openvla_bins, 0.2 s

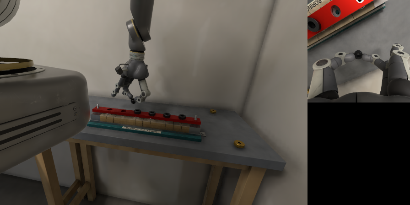R -91 -15 624, -13 91 40, -77 -35 53, 18, tips 0 -22 158, 30 103 173, 0 18 160, -30 99 174. Base. Camera 268, 5 -94 -33

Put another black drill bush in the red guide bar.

121 130 88 132 144 141 5 128 128 128 128 128 128 128 128 128 128 126 129 128 128 128
